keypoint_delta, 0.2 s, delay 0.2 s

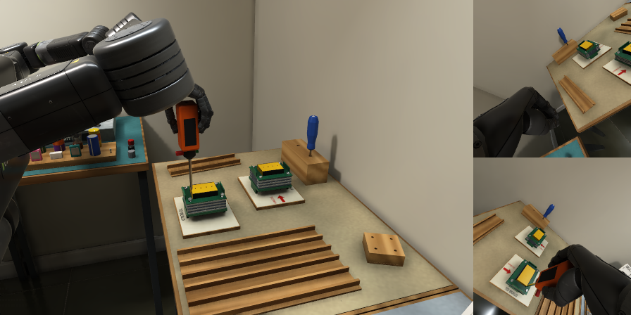R -112 280 772, 0 100 -5, 94 2 33, 36, tips 14 21 124, 21 71 125, 3 72 125, -13 72 122, -28 68 109. L -282 326 1075, 1 100 0, -96 1 -29, 0, tips 14 -41 125, 21 -51 126, 4 -52 125, -13 -51 122, -27 -53 109. Base. Camera 529, 0 42 91, 100 0 0

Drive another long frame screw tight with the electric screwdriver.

R503502495513501506485500492t502539486i499479494m501488496r501492498l500500500 L500500500500500500500500500t501497499i500500500r500501500l500500500 B500500500
